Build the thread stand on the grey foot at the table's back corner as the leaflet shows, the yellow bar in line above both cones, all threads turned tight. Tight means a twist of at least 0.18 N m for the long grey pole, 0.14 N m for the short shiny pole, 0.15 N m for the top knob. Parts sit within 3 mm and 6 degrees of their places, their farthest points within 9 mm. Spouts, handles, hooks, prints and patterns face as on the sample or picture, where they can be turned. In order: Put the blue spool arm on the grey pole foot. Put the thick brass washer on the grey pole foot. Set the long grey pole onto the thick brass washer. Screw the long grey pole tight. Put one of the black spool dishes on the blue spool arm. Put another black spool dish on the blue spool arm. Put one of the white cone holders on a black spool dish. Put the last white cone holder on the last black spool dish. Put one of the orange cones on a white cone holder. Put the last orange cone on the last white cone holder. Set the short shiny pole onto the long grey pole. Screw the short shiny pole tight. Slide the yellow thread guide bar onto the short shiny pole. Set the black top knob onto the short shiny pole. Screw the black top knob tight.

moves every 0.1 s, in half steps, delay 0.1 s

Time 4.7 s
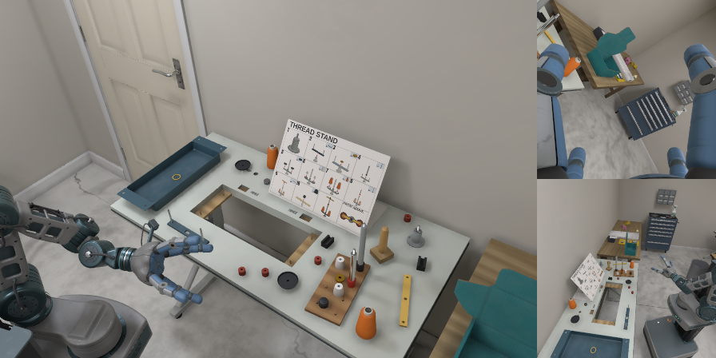C540 R440722427598507479481479404160t500407658i593500658m500593658r407500658e335668433

hold
R500494500e500494500
R500480500e500480500
R500464500e500464500
R500452500e497456497
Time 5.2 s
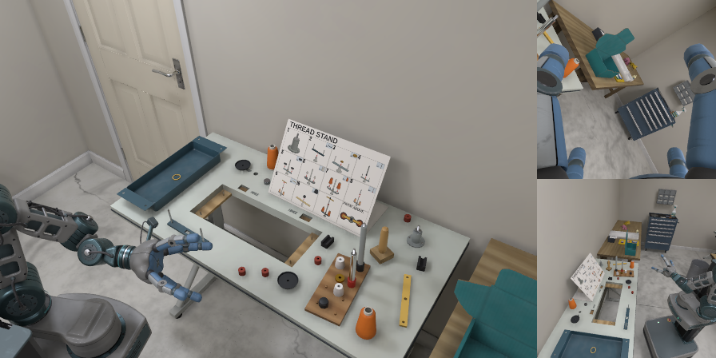C540 R440717427598507479481479404160t500407658i593500658m500593658r407500658e334664432

R500448500e493454494
R500452500e497456495
R502464500e507458506
R502482500e510472510
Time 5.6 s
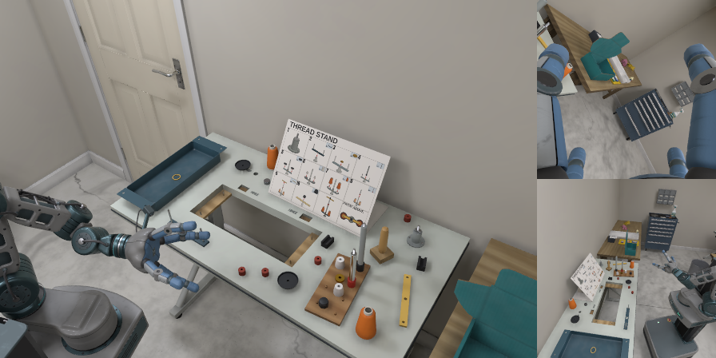C540 R440708427598507479481479404160t500407658i593500658m500593658r407500658e333657432

hold
hold
hold
R500498500
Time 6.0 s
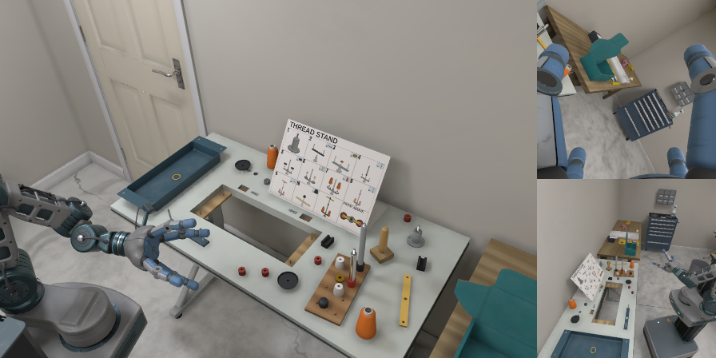C540 R440707427598507479481479404160t500407658i593500658m500593658r407500658e335653433

hold
R500500502500500502500t500508500i492500500m500492500r508500500
R501504515496498507500t500512500i488500500m500488500r512500500
R503508535493496515500t500511500i489500500m500489500r511500500
R501518564490496520500t500511499i490500499m500490499r510500499
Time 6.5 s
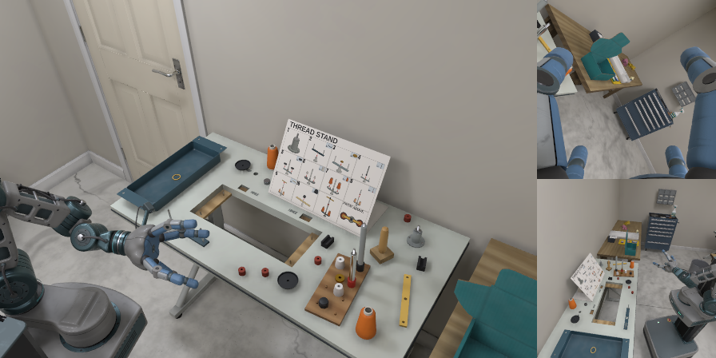C540 R441708430597510480483476404149t500417658i584500658m500584658r416500658e333653432

R496526585489494522500t500511500i489500500m500489500r511500500
R492532596489492524500t500511500i489500500m500489500r511500500
R488534598488492526500t500512500i489500500m500489500r511500500
R482538594488490528500t500511500i489500500m500489500r511500500
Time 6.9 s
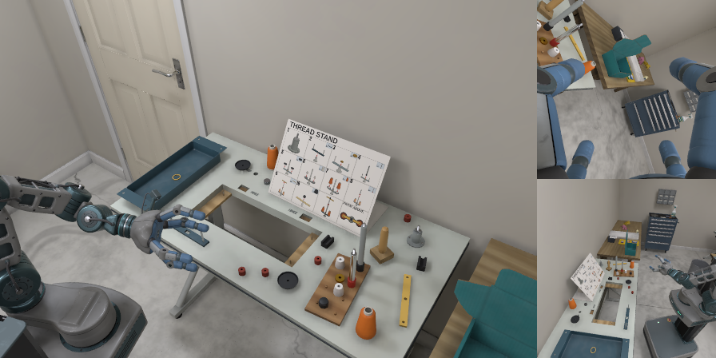C540 R439714447595525482491466406123t500430658i572500658m500572658r428500658e334654438

R477538591486488530500t500511500i489500500m500489500r511500500
R472538584486486530500t500512500i489500500m500489500r511500500
R469538577488484530500t500512500i489500500m500489500r511500500
R464538574488482530500t500512500i488500500m500488500r512500500
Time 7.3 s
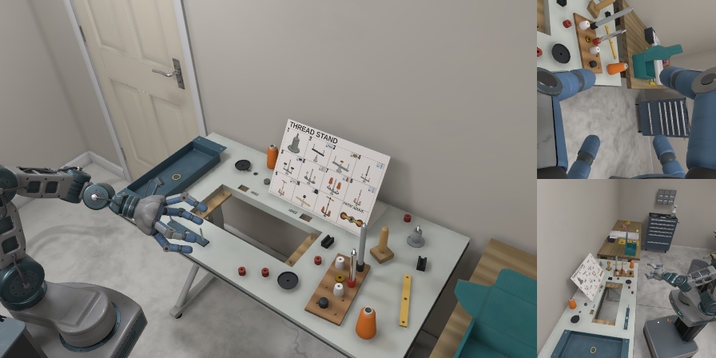C540 R434722466589543487507456410095t500445658i559500658m500559658r441500658e334654443

R461536567487480532500t500512500i488500500m500488500r512500500
R458536563489480532500t500505500i488500500m500488500r512500500
R455536558489478532500t500504500i494500500m500494500r506500500
R450536553489476532500i498500499m500498499r502500499
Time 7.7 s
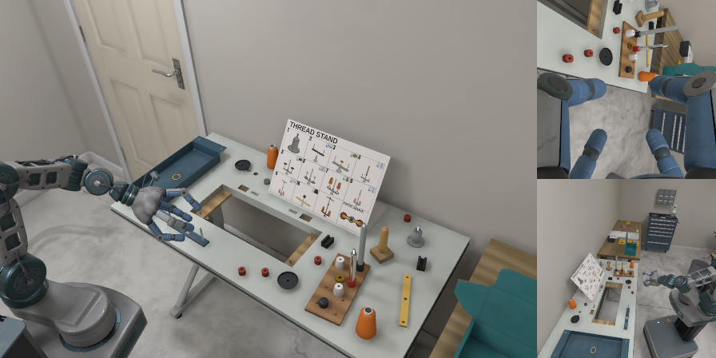C540 R425731481579561494530453417070t500457658i545500658m500545658r455500658e334654444

R447536548491474533500t500509498i489500497m500489497r511500497
R446534544493472531500t500502499i496500499m500496499r504500499
R445534539494472529500t500499500i499500500m500499500r501500500
R441532537496472530500i503500501m500503501r497500501
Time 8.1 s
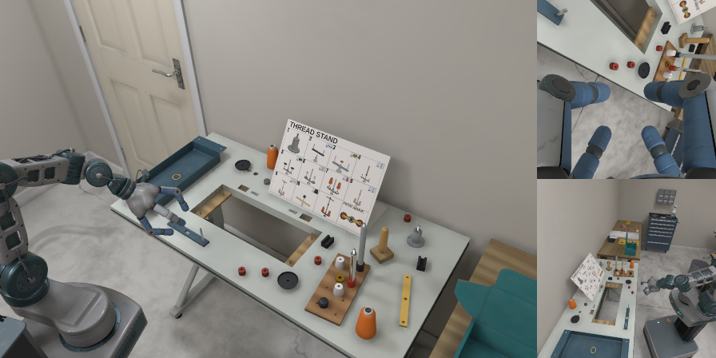C540 R415738490565576502553456427057t500462657i539500656m500539656r461500656e333654443

R440532534498470530500
R438532530498470530500
R435532525500470529500e503502486
R433530525502470529500e503502484
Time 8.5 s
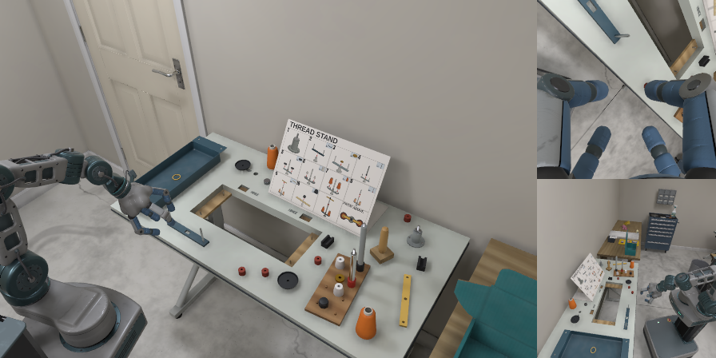C540 R400746498544589512577469444063t500459657i541500657m500541657r459500657e332654441

R430530520504470528500
R430530522505470526500
R426528519507470526500
R423526514509472524500
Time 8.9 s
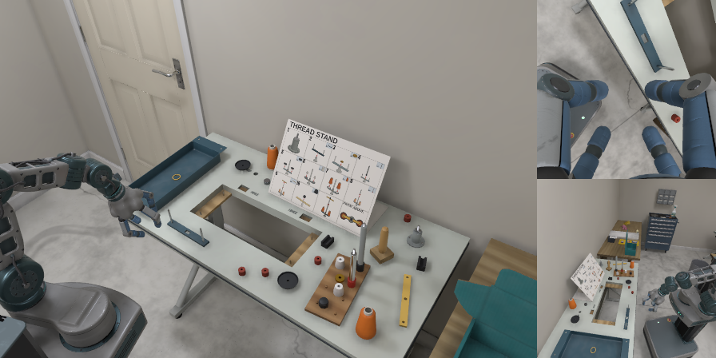C540 R384753504523595522592487463063t500459657i541500657m500541657r459500657e333654439

R423526514511472525500
R419528514512472523500
R417526513512474523500
R414524510514474521500
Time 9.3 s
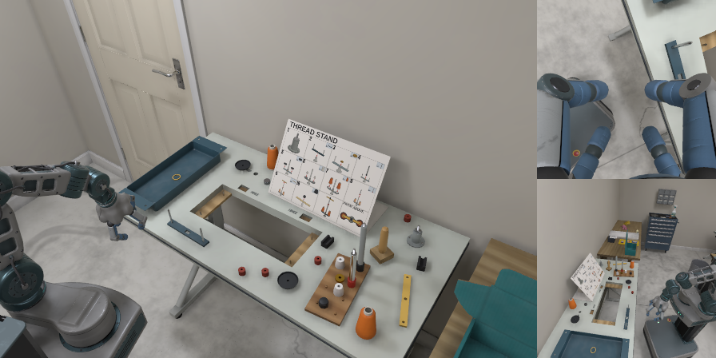C540 R366759507501595531598505482063t500459657i541500657m500541657r459500657e333654439

R414524510514476521500
R410522510516478522500e512508502
R408520511516478520500e513510505
R404518508517480518500
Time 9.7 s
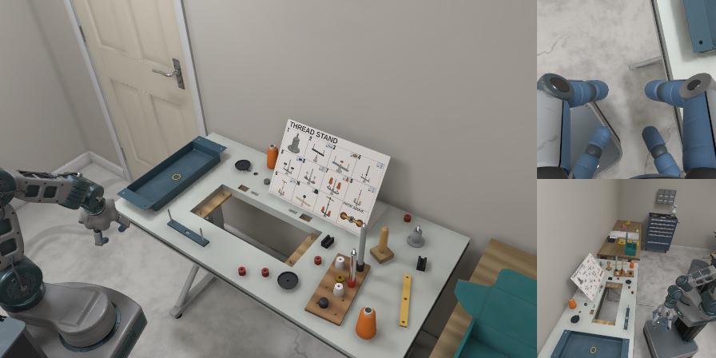C540 R347763509481590540598520501063t500459657i541500657m500541657r459500657e335655439

R406516511517482518500
R412514512515482517500
R424510511515486517500e513514515
R447506507511492517500e516518512
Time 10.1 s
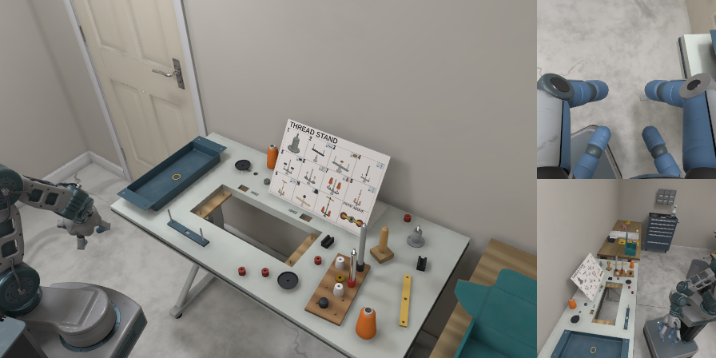C540 R327766512465582545594531517063t500459657i541500657m500541657r459500657e337657443

R471502502507496514500
R491500502505498507500
R500502502
R500500500
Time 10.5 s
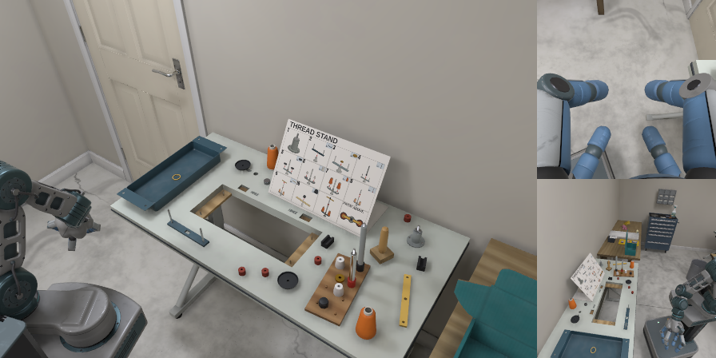C540 R321767513457577548590537521063t500459657i541500657m500541657r459500657e339659445

hold
hold
hold
Re500494510
hold
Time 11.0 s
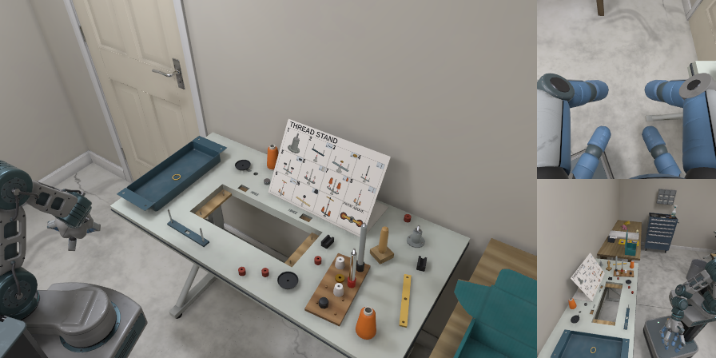C540 R321767513457576548590537521063t500459657i541500657m500541657r459500657e339658445

Re501490516
hold
hold
hold
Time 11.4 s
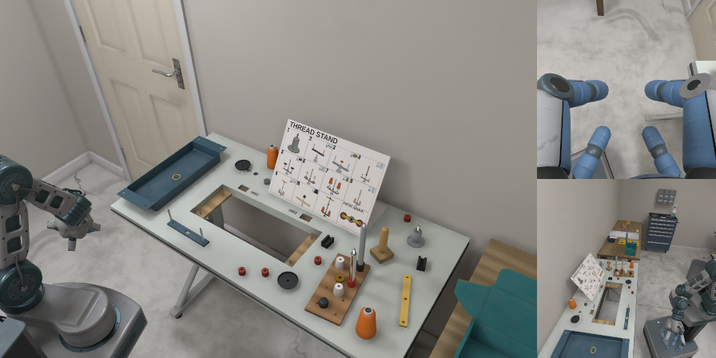C540 R321767513458577548591537521063t500459657i541500657m500541657r459500657e339657447

hold
B500500496
B502500489
B503500479
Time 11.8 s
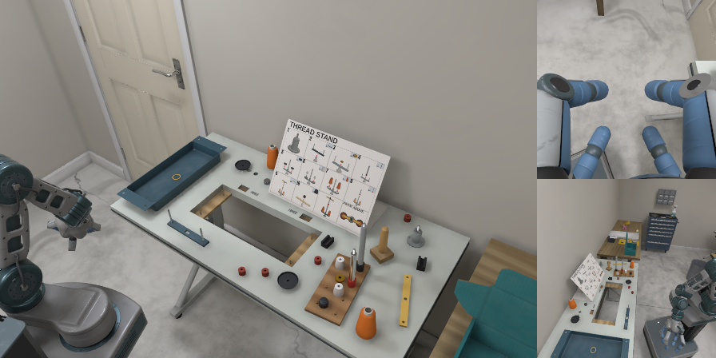C540 R322767513458576549591537520063t500459657i541500657m500541657r459500657e340657448

B504500469
R502500500 B505500461
B506500453
B507500446
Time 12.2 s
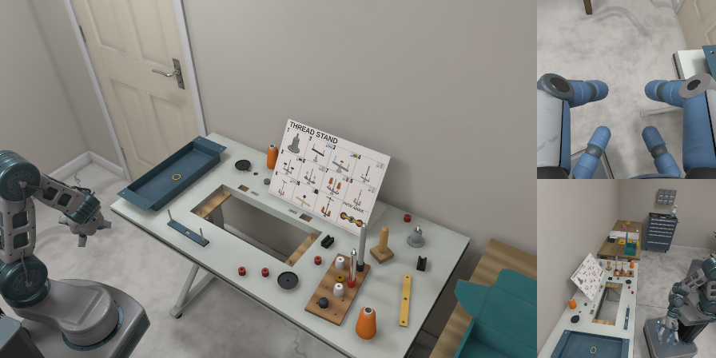C540 R334767518463576553592537511063t500459657i541500657m500541657r459500657e346657452

R502500500 B508500440
B509499434
B510499429
B510499425
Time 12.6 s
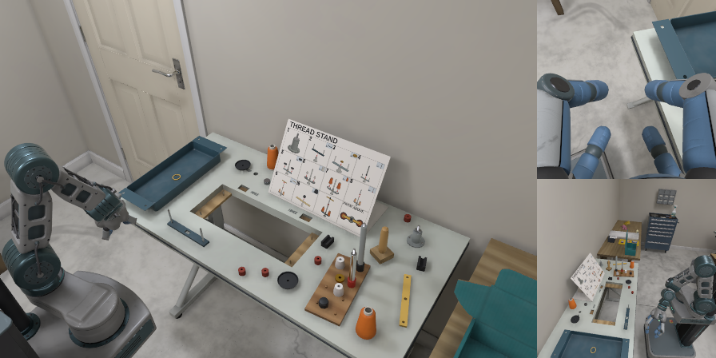C540 R358767525474576559593537493063t500459657i541500657m500541657r459500657e358657458

B510499423
B511499421
B511499420
R502500500 B511499420
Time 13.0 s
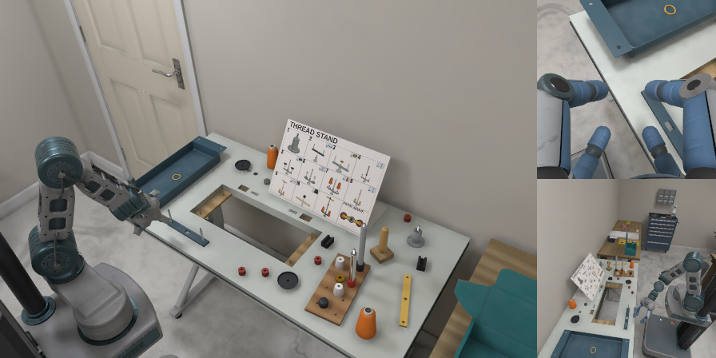C540 R389767526488577563588537471063t500459657i541500657m500541657r459500657e373657461

B510499421
B510499424
B510499428
B509499433
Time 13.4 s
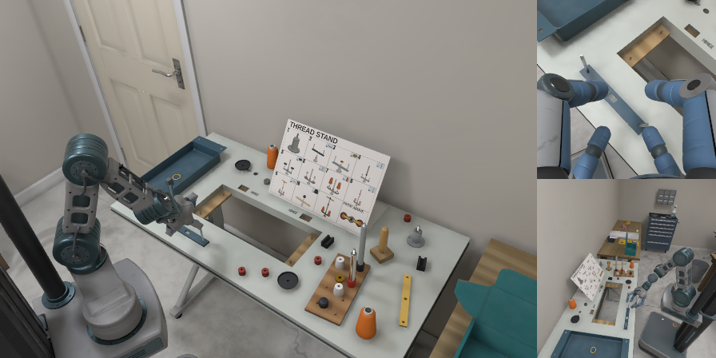C540 R420767520504576564579537451063t500459657i541500657m500541657r459500657e388657461

B508499439
B507499445
R498500500 B507499452
B506499460
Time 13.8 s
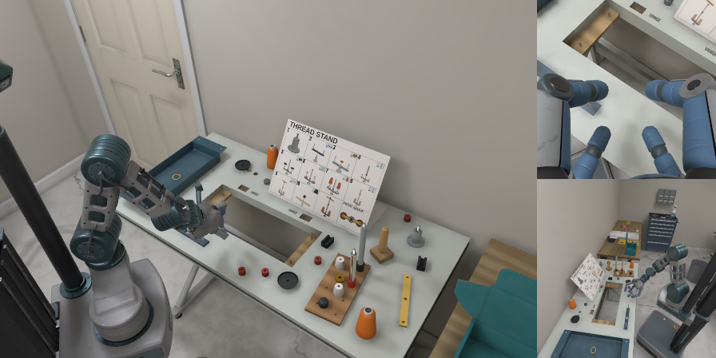C540 R442767510516576563569537437063t500459657i541500657m500541657r459500657e399657458

B504500468
B503500477
B502500485
R500500502
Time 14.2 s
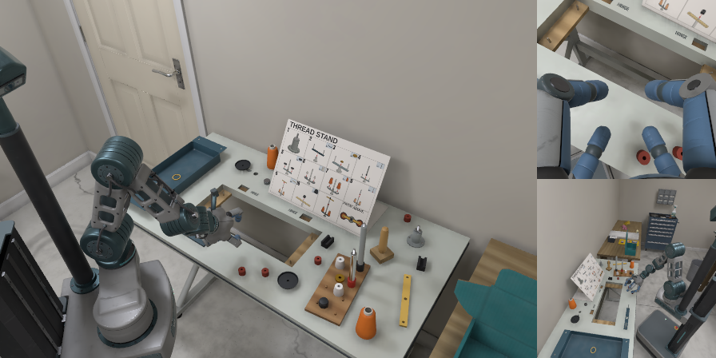C540 R452767504521576561563537432063t500459657i541500657m500541657r459500657e404657456

hold
hold
hold
hold
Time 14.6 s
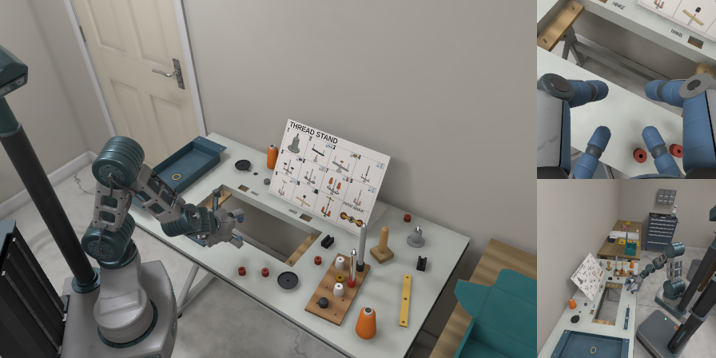C540 R452767504521576561562537431063t500459657i541500657m500541657r459500657e404657456

B502500503
B509500511
B520500524
B530501539
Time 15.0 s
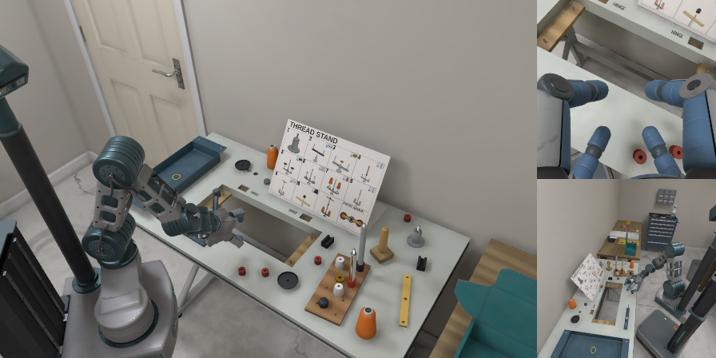C540 R453767506520576561564537432063t500459657i541500657m500541657r459500657e407657458

R502502502 B539502551
R498500502 B546503559
B552503565
B557504570
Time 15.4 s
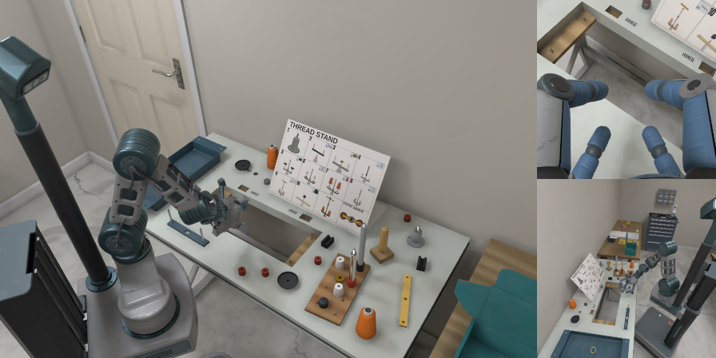C540 R455767522510576564574537443063t500459657i541500657m500541657r459500657e418657468

B561504574
R500500502 B562505576
B561505575
B558504570
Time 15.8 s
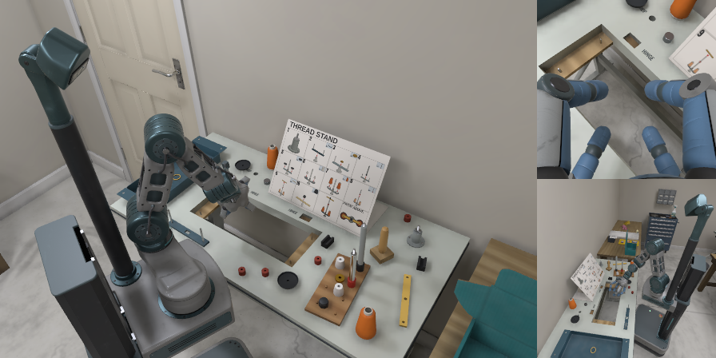C540 R454767546495576564585537462063t500459657i541500657m500541657r459500657e430657485

B554504563
B549503558
B542503550
B533502539
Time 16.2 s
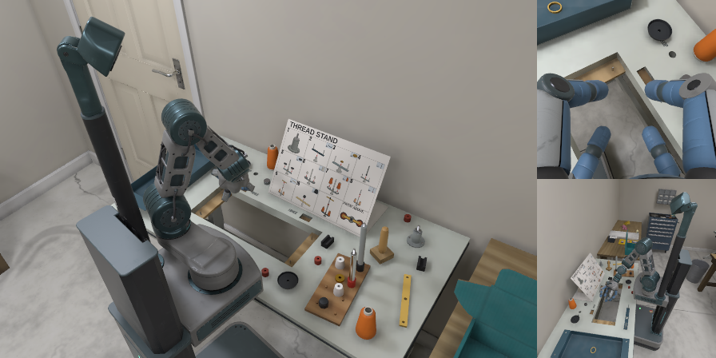C540 R450767565483577562590537479063t500459657i541500657m500541657r459500657e438657500

R500500498 B523502527
B513501513
R502498498
R502498498
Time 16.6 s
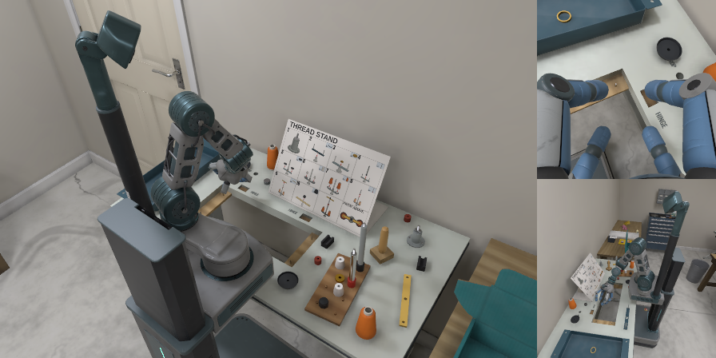C540 R447767573479577561592537486063t500459657i541500657m500541657r459500657e440657505

hold
hold
B500500500
hold
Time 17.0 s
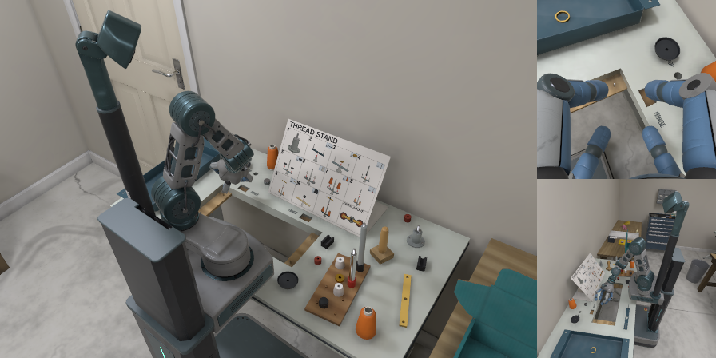C540 R448767572479576561592537485063t500459657i541500657m500541657r459500657e440657505

R498500502
R493502503498498502500
R491502506
R488502508498496502500
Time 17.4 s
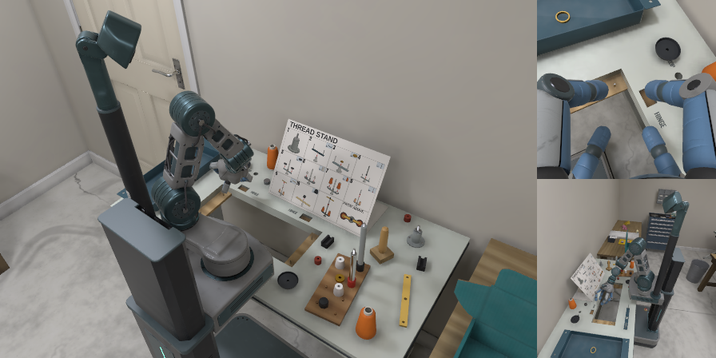C540 R447767573478577560592538486063t500459657i541500657m500541657r459500657e440657506

R484502509495496503500
R481504510493494503500
R479504514493494503500e500496520
R475506513493494505500e503498523
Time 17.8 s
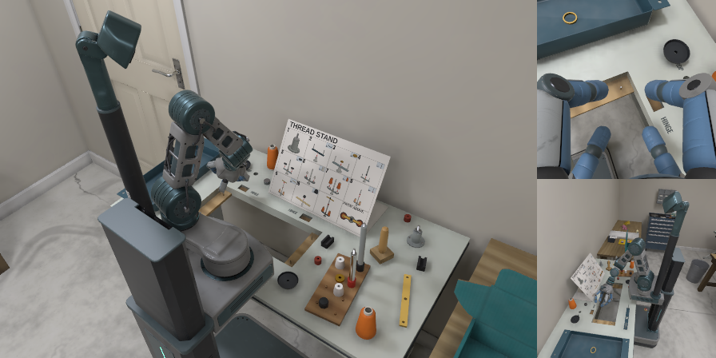C540 R443768575475579556591538487063t500459657i541500657m500541657r459500657e440657509

R473506513491492504500e501498523
R469506512491492504500e498498520
R467506513491492502500e495500522
R467506513489492502500e499500524
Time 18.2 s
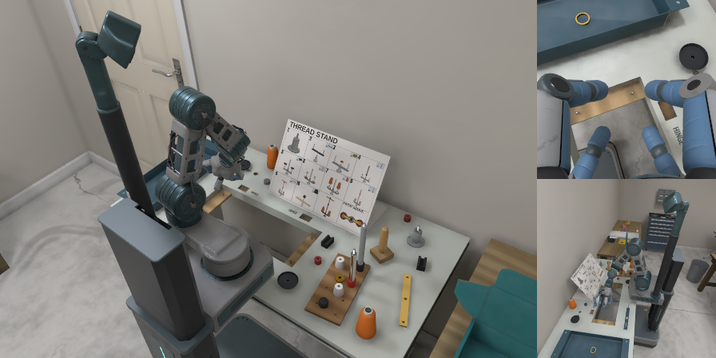C540 R437769577470581550591540490063t500459657i541500657m500541657r459500657e439657513

R465506511487490503500e499496524
R465506509487490503500e501500525
R463506509487490501500e499498524
R462506506487490501500e497498522
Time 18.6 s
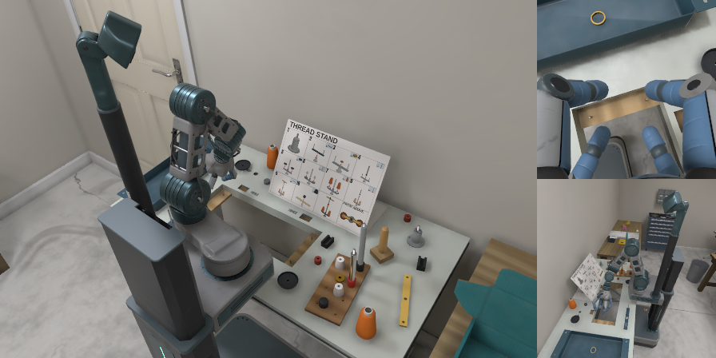C540 R430770579465584541591541492063t500459657i541500657m500541657r459500657e439657517

R462506504485490501500e497498522
R463506500486490499500e498498520
R465506499486490497500e500498520
R466504495486490497500e500498518
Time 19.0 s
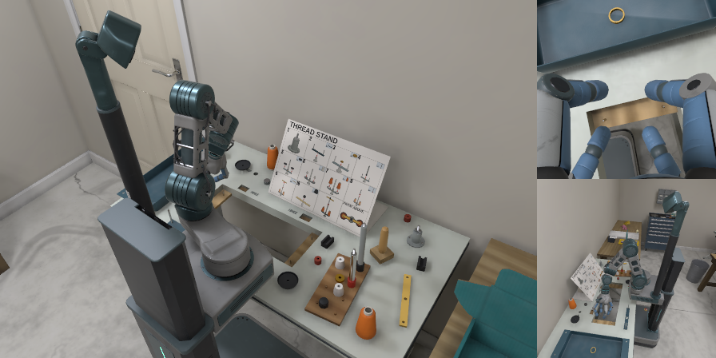C540 R421772580463589528592540495063t500459657i541500657m500541657r459500657e438656523

R467504493484490497500e501498516
R468504489485490495500e501498515
R470504488487492495500e502498511
R473502484487492493500e504498509
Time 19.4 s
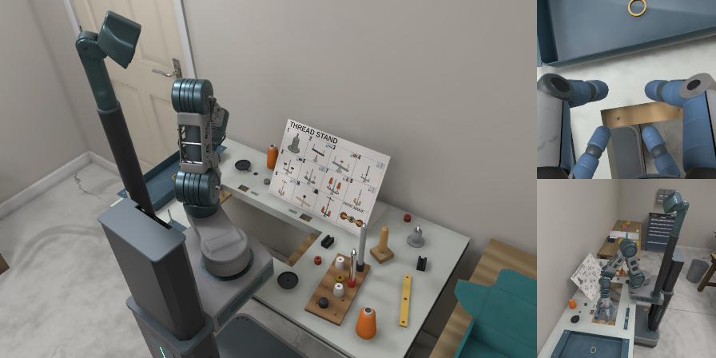C540 R415773578465592516593536497063t500459657i541500657m500541657r459500657e439656526

R476502481488492491500e505498505
R476500477490490492500e505498503
R477500473490492492500e506498501
R481500472491492492500e506498499
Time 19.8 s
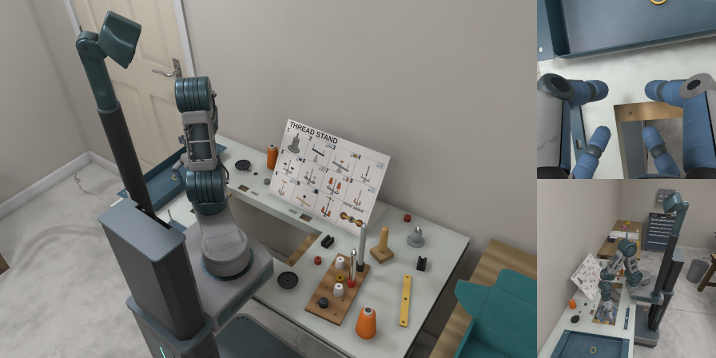C540 R410774573470595506595530500063t500459657i541500657m500541657r459500657e440655526

R484498470492492490500e509498498
R486498468492494490500e511498494
R487496467494494489500e512498492
R489496465496494489500e512498490
